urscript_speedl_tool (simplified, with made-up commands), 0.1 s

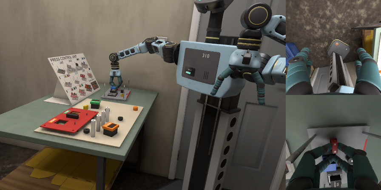R -168 394 1508, 10 99 -3, 99 -10 -10, 5, tips 19 -7 129, 19 14 130, -19 5 130, -19 -5 130. L 300 146 596, 0 100 0, -91 0 42, 112, tips 19 66 131, 19 -66 131, -19 -66 131, -19 66 131. Base. Camera 1237, 3 28 96, 100 -9 0

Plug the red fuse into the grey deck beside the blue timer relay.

right: speedl(in_tool([0.000, 0.000, 0.000, 0.00, 0.00, 0.00]), a=5)
right: rq_move(255)
right: set_thumb([0.000, 0.000, 0.000])
right: set_index([0.000, 0.000, 0.000])
right: set_middle([0.000, 0.000, 0.000])
right: set_ring([0.000, 0.000, 0.000])
left: speedl(in_tool([0.000, 0.000, 0.000, 0.00, 0.00, 0.00]), a=5)
left: rq_move(0)
left: set_thumb([0.000, 0.000, 0.000])
left: set_index([0.000, 0.000, 0.000])
left: set_middle([0.000, 0.000, 0.000])
left: set_ring([0.000, 0.000, 0.000])
set_base([0.000, 0.000, 0.00])
